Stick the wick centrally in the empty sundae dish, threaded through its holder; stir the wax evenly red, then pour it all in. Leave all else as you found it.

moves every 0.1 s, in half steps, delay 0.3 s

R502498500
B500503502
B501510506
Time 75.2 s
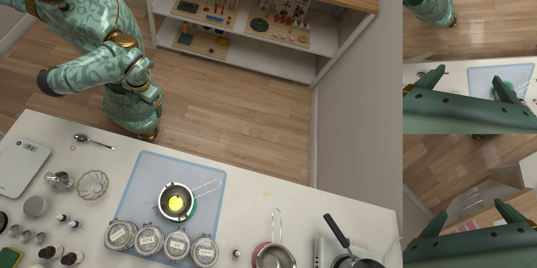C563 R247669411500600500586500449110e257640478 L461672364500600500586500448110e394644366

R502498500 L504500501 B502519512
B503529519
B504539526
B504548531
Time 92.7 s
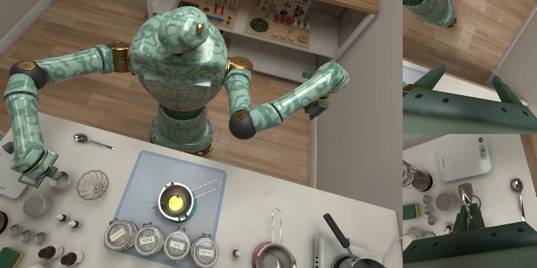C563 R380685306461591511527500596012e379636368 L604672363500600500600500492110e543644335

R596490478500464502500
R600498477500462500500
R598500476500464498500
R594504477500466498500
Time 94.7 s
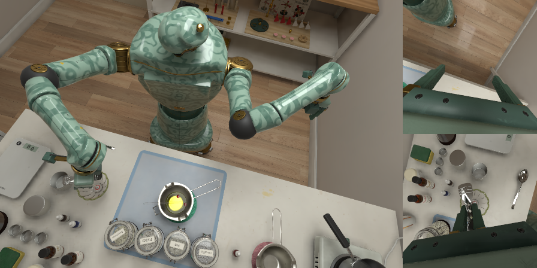C563 R413684300461592492480500598012e389634360 L604672363500600500600500492110e543644335

R500508502
hold
R500498502
hold
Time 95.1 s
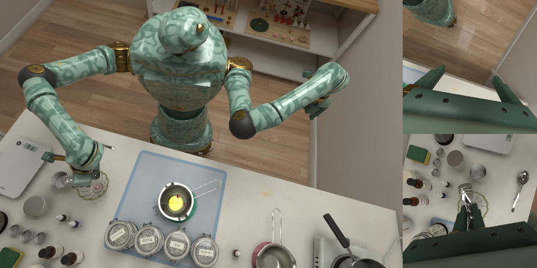C563 R411687300460592492481500598012e387636361 L604672363500600500600500492110e543644335

hold
R501500502
R501504502
R501506502
R500506500
R500506500
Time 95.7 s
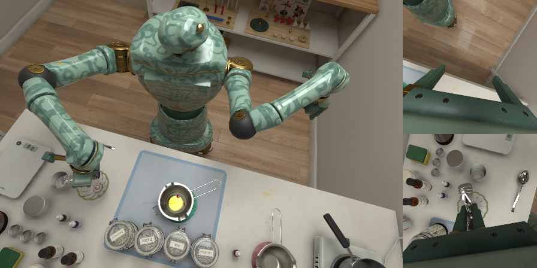C563 R411687301460592492481500598012e387636361 L604672363500600500600500492110e543644335

R500506502
R500508502
R500506502
R502504500
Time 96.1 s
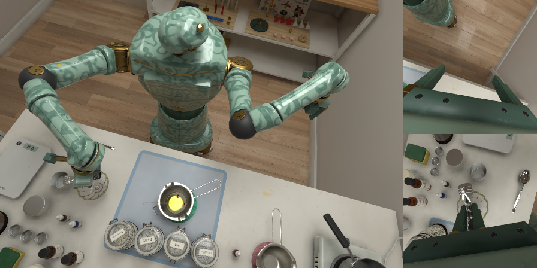C563 R411689301460592492481500598012e387637360 L604672363500600500600500492110e543644335

hold
hold
R500498502
R500500502
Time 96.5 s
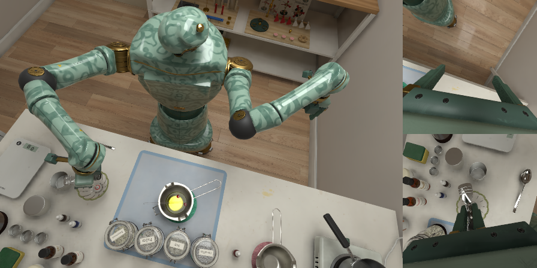C563 R412690300460592492481500598012e387638360 L604672363500600500600500492110e543644335

R500512502
R500528502
R500546502
R501562502
R502568500
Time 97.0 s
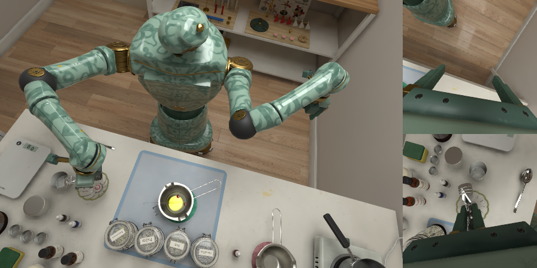C563 R411693301460591492481500598012e386640360 L604672363500600500600500492110e543644335

R500564500
R500552502
R501536502
R501520502
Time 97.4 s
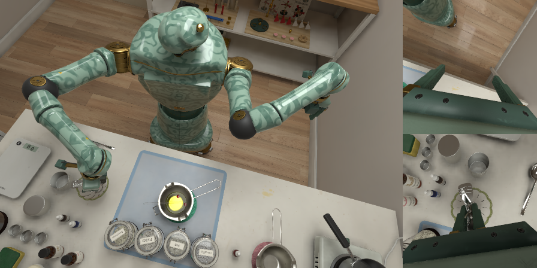C563 R412706301460591492481500598012e385647358 L604672363500600500600500492110e543644335

R502514500500500500511
R500506500
hold
hold
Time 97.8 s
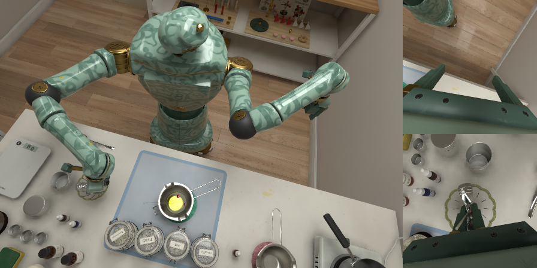C563 R412712301460591492481500598017e385651357 L604672363500600500600500492110e543644335

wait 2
R500498502
R500488502
R500478502
R500472500
R500474500
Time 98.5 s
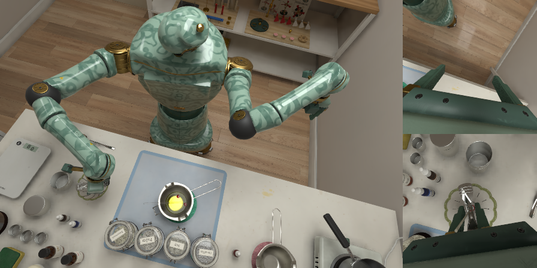C563 R412712301460591492481500598023e385650357 L604672363500600500600500492110e543644335

R500484502
R500492502
hold
hold
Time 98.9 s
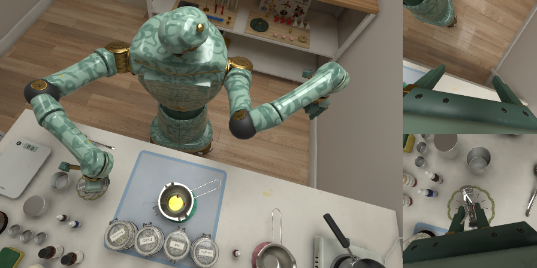C563 R412707301460591492481500598023e385648358 L604672363500600500600500492110e543644335

R502500500500500500496
hold
R500498502
R500498502500500500496
R500498502
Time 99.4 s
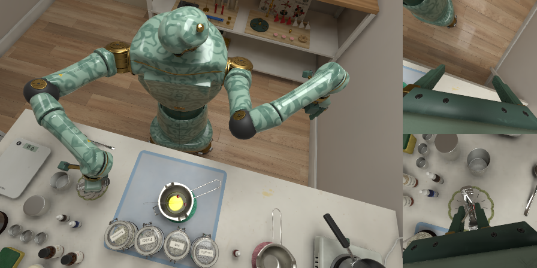C563 R412707301460591492481500598019e385648357 L604672363500600500600500492110e543644335

R500498502500500500496
R500498502
R500498500500500500497
hold
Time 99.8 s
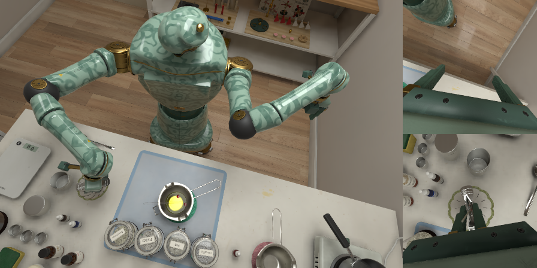C563 R412707301460592492481500598011e385648358 L604672363500600500600500492110e543644335

R500500502500500500497
R500500502
hold
R500504502
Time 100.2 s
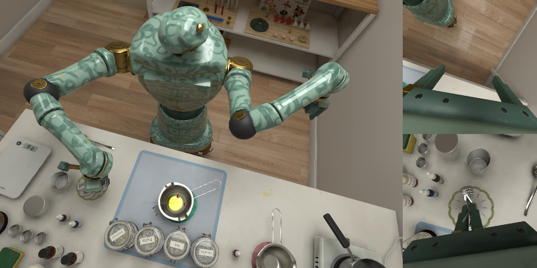C563 R412707300460592493481500598001e385648357 L604672363500600500600500492110e543644335

R500506502500500500497
hold
R500506502
hold
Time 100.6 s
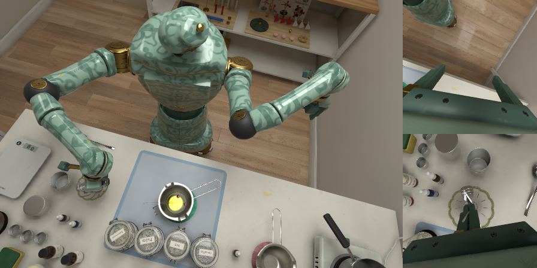C563 R412707301460591492481500598001e385648358 L604672363500600500600500492110e543644335

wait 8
R500504502
hold
R500506502500500500500
hold
hold
hold
R500506502502500499526
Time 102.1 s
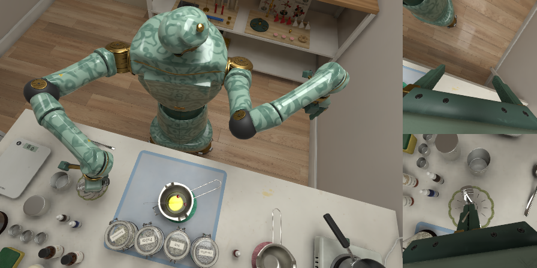C563 R412707301460591492480500598001e385648357 L604672363500600500600500492110e543644335

R500504502
hold
R500496500
R503484503
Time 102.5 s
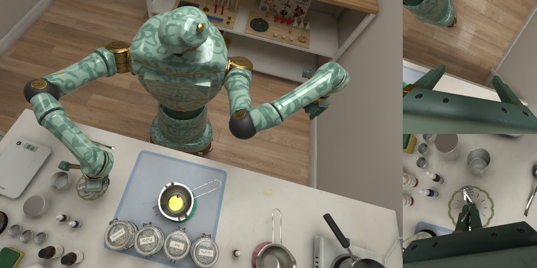C563 R412708301460591493480499598027e385648357 L604672363500600500600500492110e543644335

R508470502
R512446503
R514422503
R509402504
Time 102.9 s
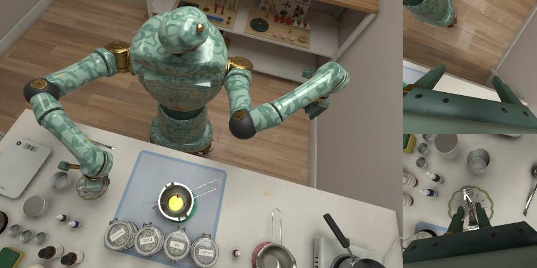C563 R412705301460592493481500598027e385646358 L604672363500600500600500492110e543644335

R505396503
R506398499500500498500
R515412495501500494500
R542452487500500484500
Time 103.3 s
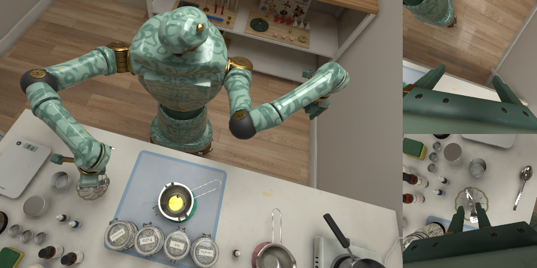C563 R414686301461592492480500598027e388636360 L604672363500600500600500492110e543644335

R571494478500498473500
R589526470500498467500
R596536470500498465503
R600540470499498463500
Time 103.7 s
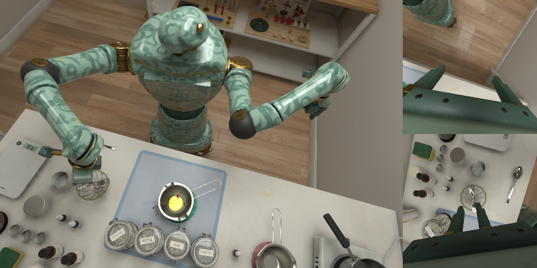C563 R423675299471595492480502598027e394631359 L604672363500600500600500492110e543644335

R597540472499498461500
R598540470499498461500
R596538470499498463500
R591536473499498471500
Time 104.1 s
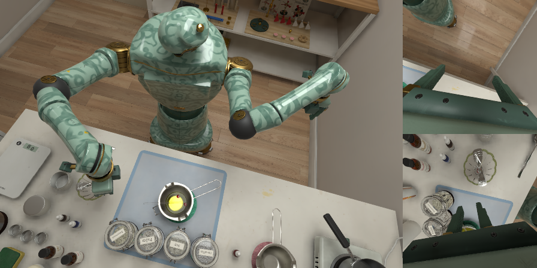C563 R443683292496600493479506598030e400641351 L604672363500600500600500492110e543644335

R580532476499498479500
R560524482
R538516487
R518506494499500498500
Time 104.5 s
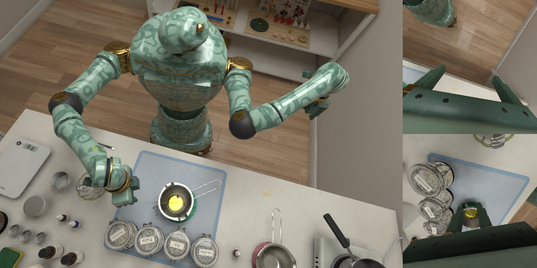C563 R461690287516598493480510597030e408651346 L604672363500600500600500492110e543644335

hold
hold
R502510499499500498500
R507522498499498494500
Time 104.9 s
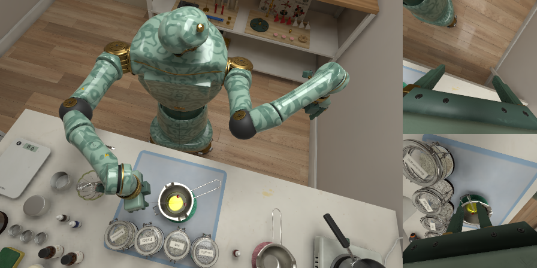C563 R466692285518598493480511597030e412652344 L604672363500600500600500492110e543644335

R511540497499498487500
R516554494498496483500
R516558494497496487500
R514552495498498491500
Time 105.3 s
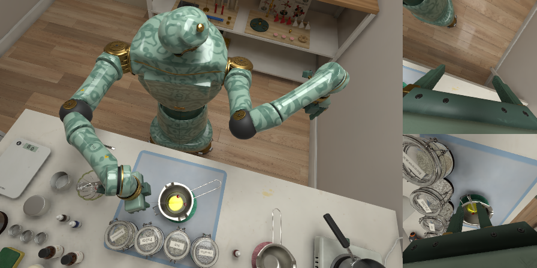C563 R467697284523597492479512597030e410656344 L604672363500600500600500492110e543644335

R511540498
R506530499
R504516499
hold
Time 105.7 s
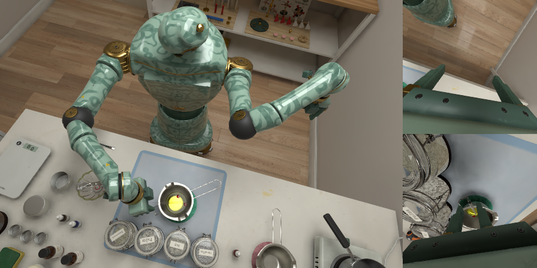C563 R470708283530595492479515597030e409665343 L604672363500600500600500492110e543644335

hold
R500498502500500500470
hold
hold
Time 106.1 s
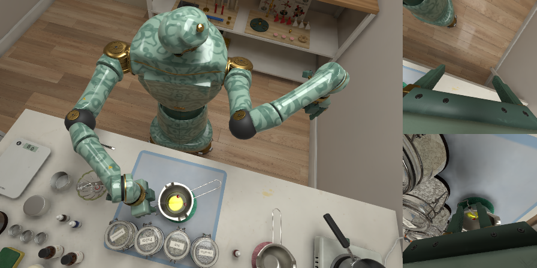C563 R471710282530595492479515597030e410666343 L604672363500600500600500492110e543644335

hold
hold
hold
hold
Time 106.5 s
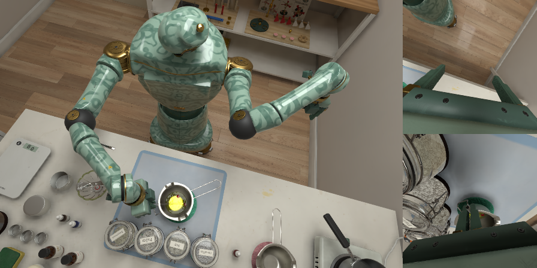C563 R470710283530595492479515597004e410666343 L604672363500600500600500492110e543644335

hold
R501490504498500508500
R502480507498498516500
R508468510496498526500
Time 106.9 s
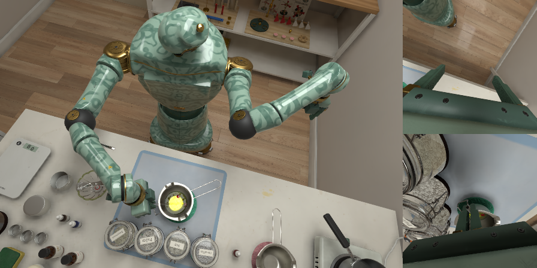C563 R470710283530595492479515597004e410666343 L604672363500600500600500492110e543644335

R511462513496498534500
R513460515495498538500
R515460516495498540500
R517462516493498537500
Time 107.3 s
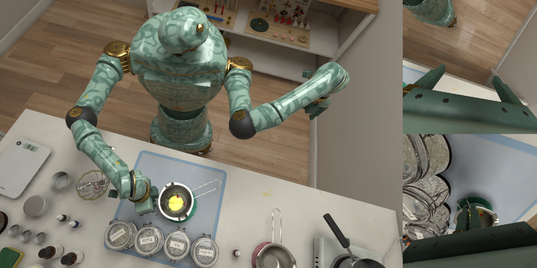C563 R472705284514599490475513596004e415658343 L604672363500600500600500492110e543644335

R513466515494498534500
R483480510497500522500
R452492501
R449500473
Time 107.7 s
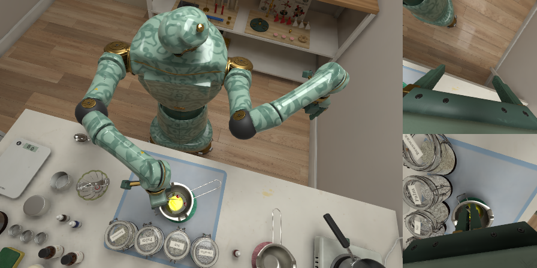C563 R475697287488598486470510595004e428648343 L604672363500600500600500492110e543644335

R472498446
R516498442
R547498458
R561500494
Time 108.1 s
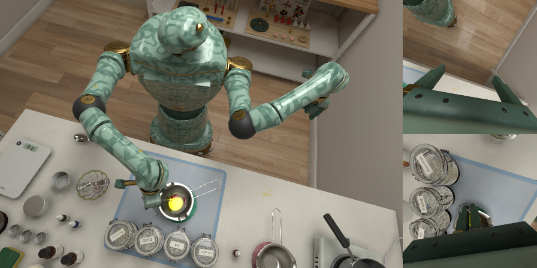C563 R467696282485598486471509595004e427647343 L604672363500600500600500492110e543644335

R557500530
R526498556
R489498563
R455498543
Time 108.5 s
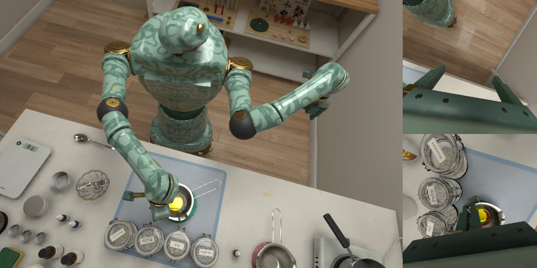C563 R477696280484598485471509595004e440649344 L604672363500600500600500492110e543644335

R438498512
R449498473
R474500446
R514500442
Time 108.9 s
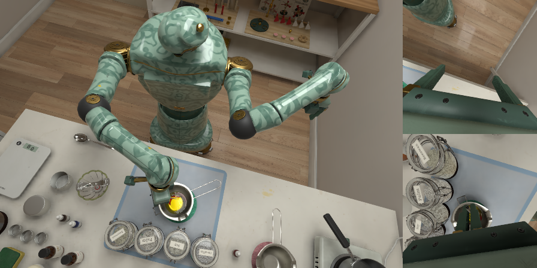C563 R470696287484598485470510595004e425646344 L604672363500600500600500492110e543644335

R546500455
R561498494
R557498530
R526498556
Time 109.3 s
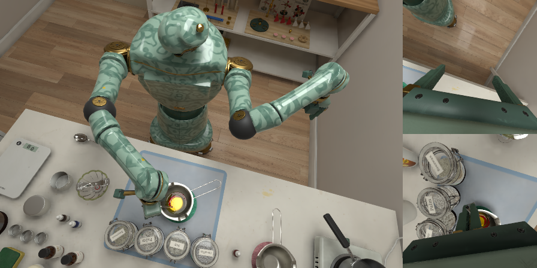C563 R471696277485598486471509595004e438649343 L604672363500600500600500492110e543644335

R489498563500500500500
R455498543
R438498512
R447500473
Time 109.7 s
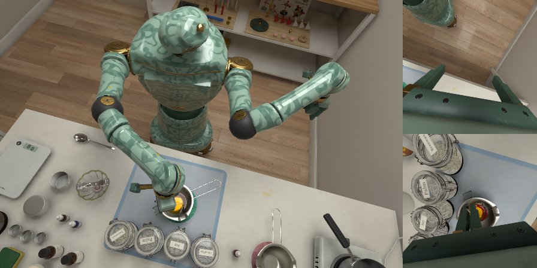C563 R477696286484597484470510595004e433646344 L604672363500600500600500492110e543644335

R472500446
R512500441
R548498456
R563498495
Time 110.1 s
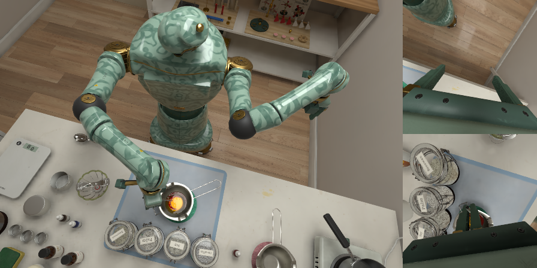C563 R467696282484598486471509595004e427646344 L604672363500600500600500492110e543644335

R556498532
R524498555
R489498563
R454498545e412496499
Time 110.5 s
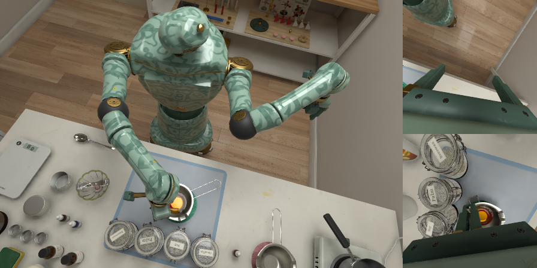C563 R477696280484597485470510595004e441648344 L604672363500600500600500492110e543644335

R437498514e432502500
R447500473
R472500444
R513500439
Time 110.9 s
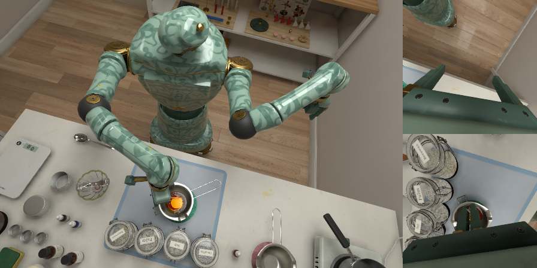C563 R470696288484598485470510595004e425646344 L604672363500600500600500492110e543644335

R548500456
R563498497
R556496532
R524496555
